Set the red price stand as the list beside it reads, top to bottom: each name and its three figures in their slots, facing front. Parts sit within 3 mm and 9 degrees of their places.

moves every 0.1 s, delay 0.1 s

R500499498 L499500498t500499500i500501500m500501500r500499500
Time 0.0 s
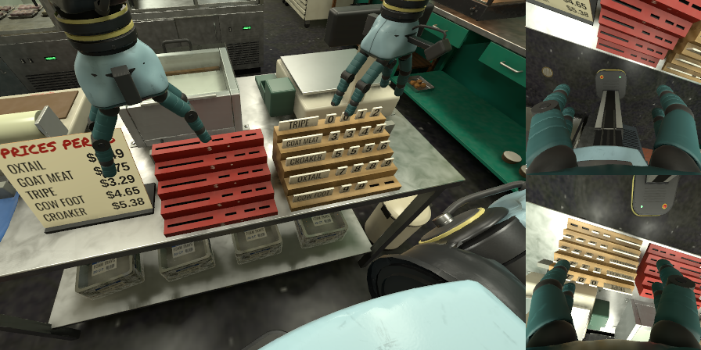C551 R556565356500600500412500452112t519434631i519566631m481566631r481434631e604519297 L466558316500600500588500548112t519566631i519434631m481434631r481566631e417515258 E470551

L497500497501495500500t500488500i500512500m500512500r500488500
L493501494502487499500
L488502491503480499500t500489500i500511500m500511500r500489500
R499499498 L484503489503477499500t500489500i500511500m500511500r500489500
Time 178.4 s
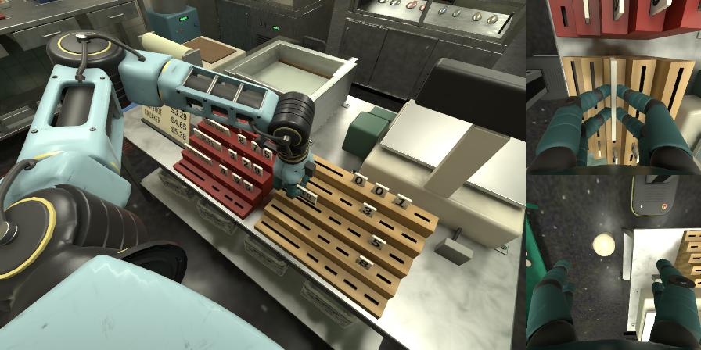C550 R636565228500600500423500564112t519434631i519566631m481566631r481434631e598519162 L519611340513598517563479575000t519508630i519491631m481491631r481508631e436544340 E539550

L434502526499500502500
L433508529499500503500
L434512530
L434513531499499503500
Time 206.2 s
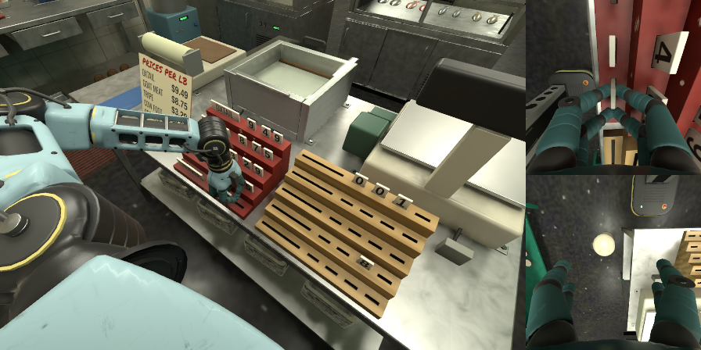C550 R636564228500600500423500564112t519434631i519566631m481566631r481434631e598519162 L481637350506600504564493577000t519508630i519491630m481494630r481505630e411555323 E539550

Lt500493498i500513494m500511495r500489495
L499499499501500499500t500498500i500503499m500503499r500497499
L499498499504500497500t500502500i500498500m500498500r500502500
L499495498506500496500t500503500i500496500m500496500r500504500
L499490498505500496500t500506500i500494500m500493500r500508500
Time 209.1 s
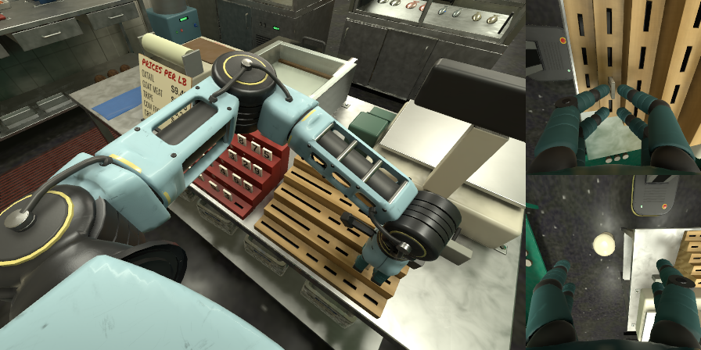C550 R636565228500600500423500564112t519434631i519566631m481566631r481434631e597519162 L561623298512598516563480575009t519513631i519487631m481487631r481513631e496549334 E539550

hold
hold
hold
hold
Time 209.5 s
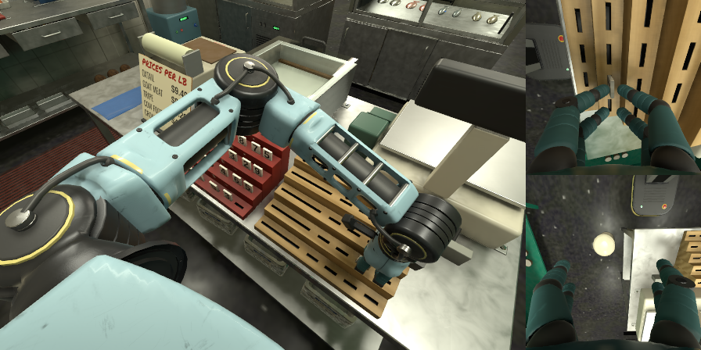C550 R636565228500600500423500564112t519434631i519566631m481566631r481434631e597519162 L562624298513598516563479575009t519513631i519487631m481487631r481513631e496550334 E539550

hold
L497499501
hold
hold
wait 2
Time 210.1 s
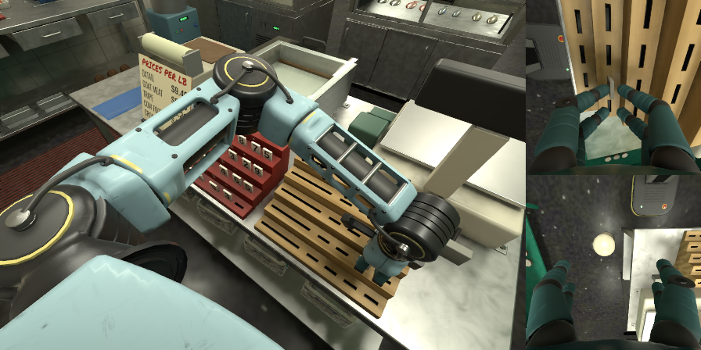C550 R636565228500600500423500564112t519434631i519566631m481566631r481434631e597519162 L562624298513598516563479575009t519513631i519487631m481487631r481513631e496549334 E539550

L499507499
L500514499
L499519499
L499518500
L498513499
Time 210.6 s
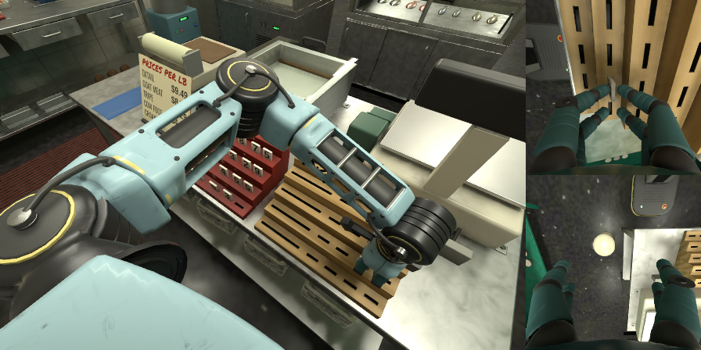C550 R636565228500600500423500564112t519434631i519566631m481566631r481434631e597519162 L562628298513598516563480575009t519513631i519487631m481487631r481513631e497552333 E539550

hold
hold
Lt500496500i500505500m500505500r500496500
hold
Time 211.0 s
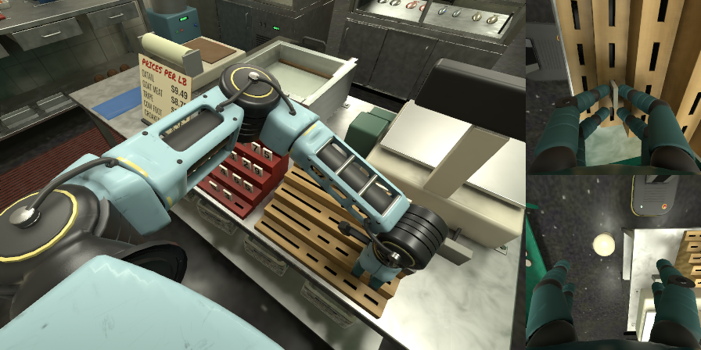C550 R636565228500600500423500564112t519434631i519566631m481566631r481434631e597519162 L562630298513598516563479575009t519513631i519487631m481487631r481513631e497553333 E539550

Lt500495500m500505500r500495500
Lt500499500i500499500m500505500r500495500
Lt500501500i500499500m500505500r500495500
Lt500498499i500503499m500501499r500499499
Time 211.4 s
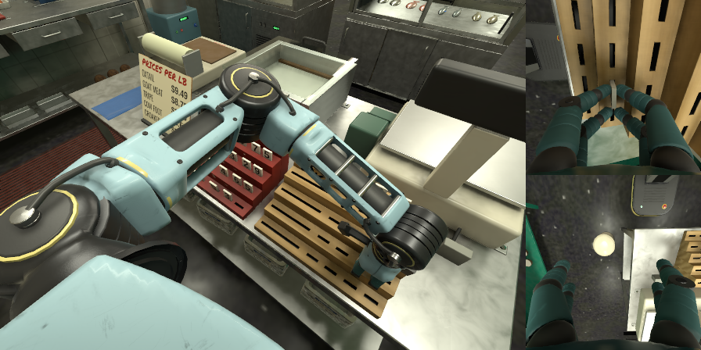C550 R636565228500600500423500564112t519434631i519566631m481566631r481434631e597519162 L562631298513598516563479575004t519510631i519490631m481492631r481508631e497553333 E539550

Lt500493497i500511496m500508496r500493496
Lt500488495i500518492m500514492r500486492
Lt500487494i500520490m500518490r500482491
hold
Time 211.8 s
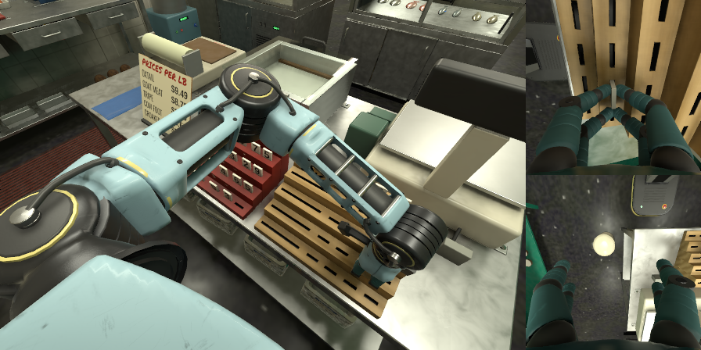C550 R636565228500600500423500564112t519434631i519566631m481566631r481434631e597519162 L562631298513598516563479575001t519509631i519491631m481494630r481506630e497553333 E539550

hold
hold
L499498500r500484491
L498490499
L495481499
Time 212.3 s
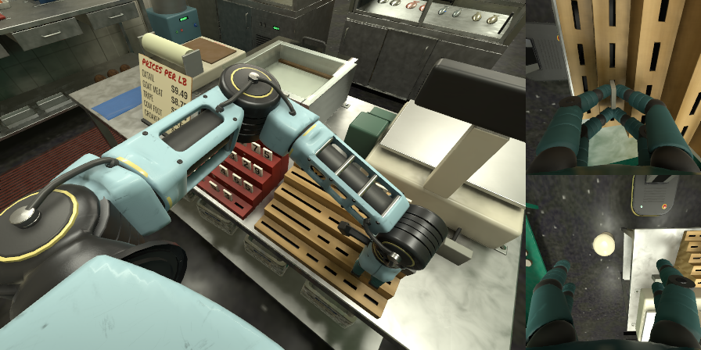C550 R636565228500600500423500564112t519434631i519566631m481566631r481434631e597519162 L562631298513598516563479575001t519508630i519491631m481495630r481505630e497553333 E539550

L485477502500500501500
L473479507500500502500
L458486517500500503500
L447493526500499504500e453488520
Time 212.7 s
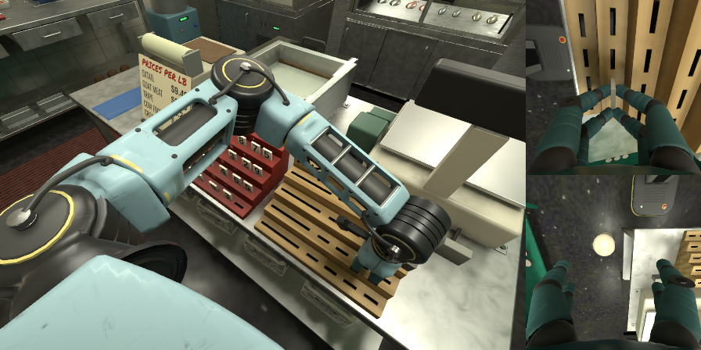C550 R636565228500600500423500564112t519434631i519566631m481566631r481434631e597519162 L557624299512598516563480575000t519508630i519491631m481495630r481505630e491549337 E539550

L440499533500499504500
L437502536500499505500
L436504537500499505500
L436505538500500505500
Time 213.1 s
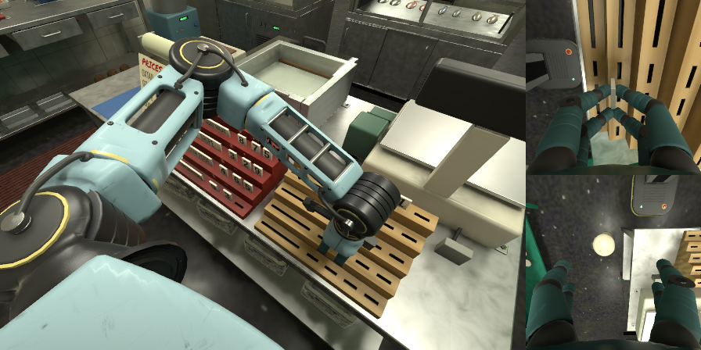C550 R636564228500600500423500564112t519434631i519566631m481566631r481434631e598519162 L539623309508598516563482576000t519508630i519491631m481495630r481505630e472546343 E539550

L436505538500500505500e429500502
L436506538500499505500e429500496
L436505538501499505500e428501490
L436506538501499505500e427504484
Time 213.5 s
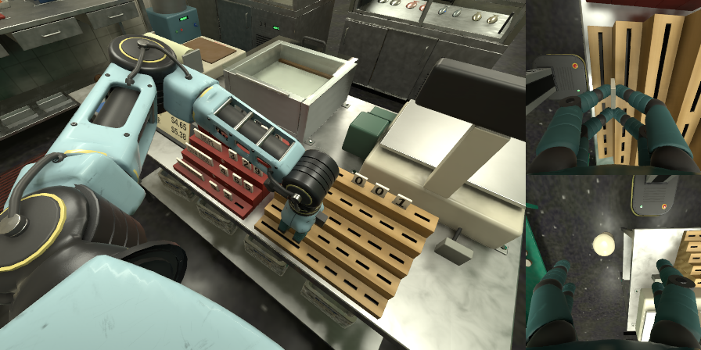C550 R636565228500600500423500564112t519434631i519566631m481566631r481434631e598519162 L520625322504599516564485576000t519508630i519491631m481495630r481505630e449547343 E539550

L436507538500499505500
L437509538500499505500
L443512536500500505500
L450515532501500505500
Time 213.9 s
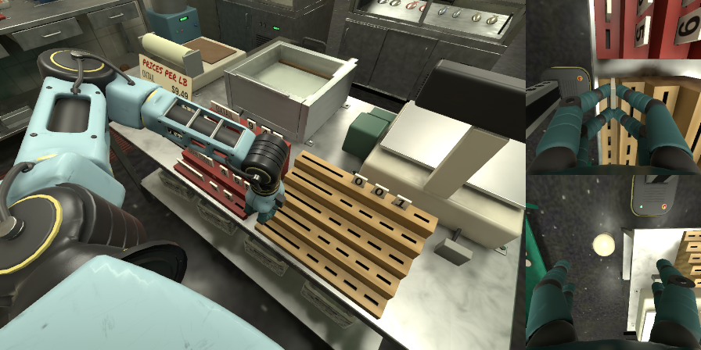C550 R636565228500600500423500564112t519434631i519566631m481566631r481434631e598519162 L503627333500599516563487576000t519508630i519491631m481495630r481505630e431549338 E539550

L464517525501500504500
L477516517
L489512510
hold
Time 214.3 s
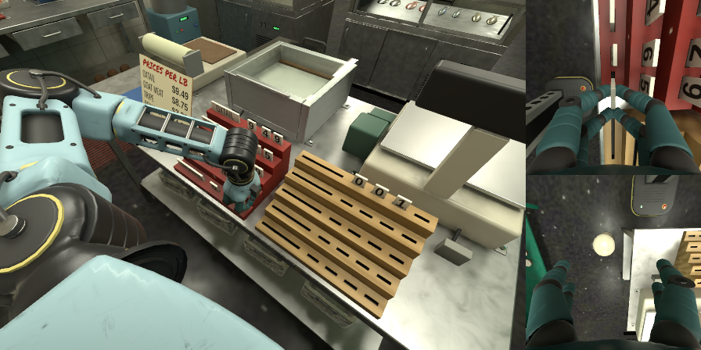C550 R636565228500600500423500564112t519434631i519566631m481566631r481434631e598519162 L491632342496599517564490576000t519508630i519491631m481495630r481505630e420553331 E539550

hold
hold
Lt500489495i500520489
hold
hold
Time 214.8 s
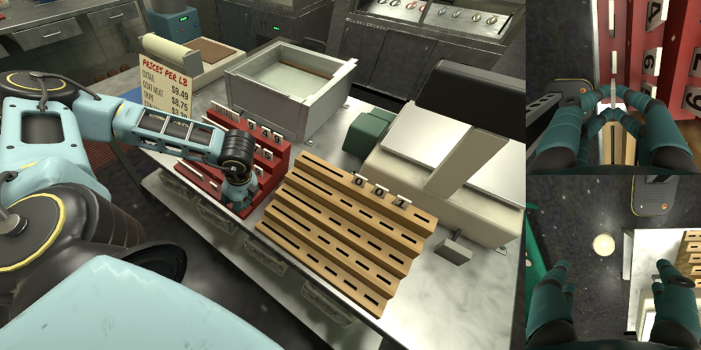C550 R636565228500600500423500564112t519434631i519566631m481566631r481434631e598519162 L489634343496598517564490576000t519508630i519491631m481495630r481505630e420553331 E539550

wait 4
L500501498499500501500
L500503499
L501505499498500501500
L501506498
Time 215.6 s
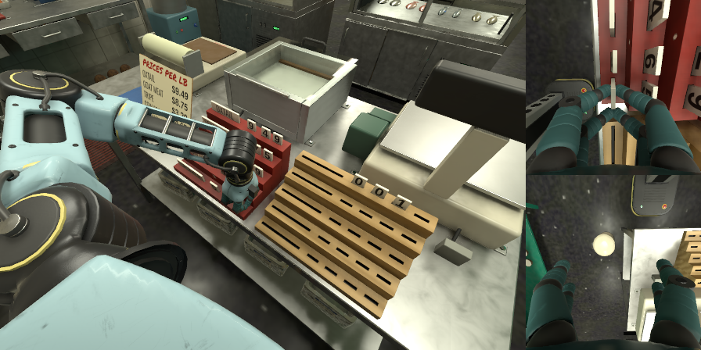C550 R636565228500600500423500564112t519434631i519566631m481566631r481434631e598519162 L490634343495599516564491576000t519508630i519491631m481495630r481505630e421553332 E539550

L501506498498500499500
L499506499496500496500
L497506501494500493500
L496506502493501491500
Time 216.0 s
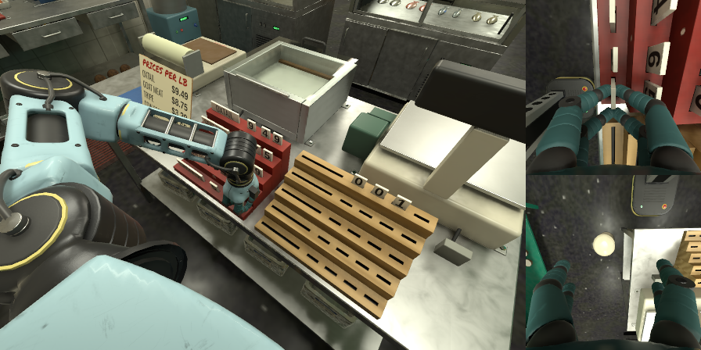C550 R636565228500600500423500564112t519434631i519566631m481566631r481434631e598519162 L490637343497599512564492576000t519508630i519491631m481495630r481505630e420553331 E539550

L496506502494501492500
L497504501496500494500
hold
L499500500
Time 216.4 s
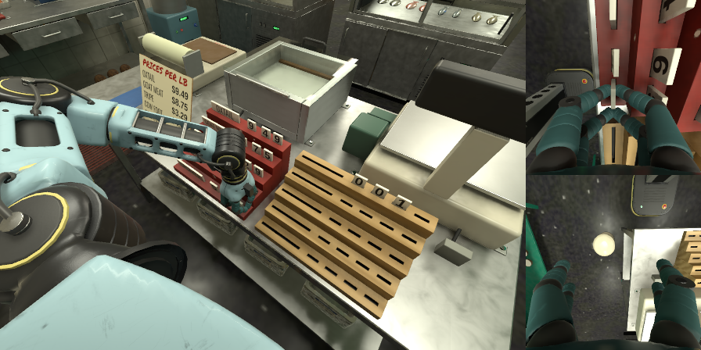C550 R636565228500600500423500564112t519434631i519566631m481566631r481434631e598519162 L489638343505600507564492577000t519508630i519491631m481495630r481505630e417554329 E539550

hold
hold
L499499499t500490496i500518491m500515492r500486492
L499499499501500499500t500495498i500508496m500507497r500493497
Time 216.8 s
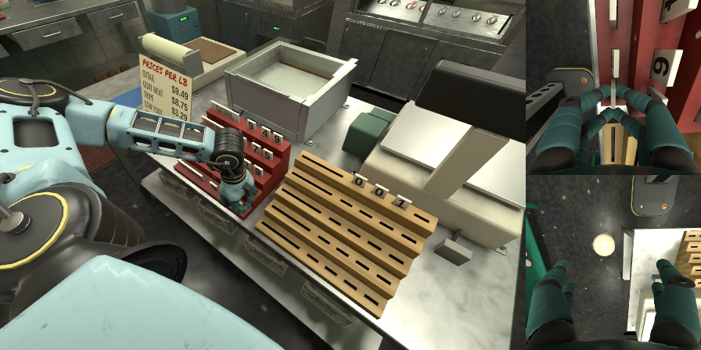C550 R636565228500600500423500564112t519434631i519566631m481566631r481434631e598519162 L489638344505600506564492577000t519508630i519491631m481495630r481505630e417554329 E539550

L499498498503500497500t500501500i500499500m500499500r500501500
L498495498505500496500t500503500i500497500m500497500r500503500
L498490497505500496500t500505500i500496500m500496500r500504500
L498484498t500507500i500494500m500493500r500507500
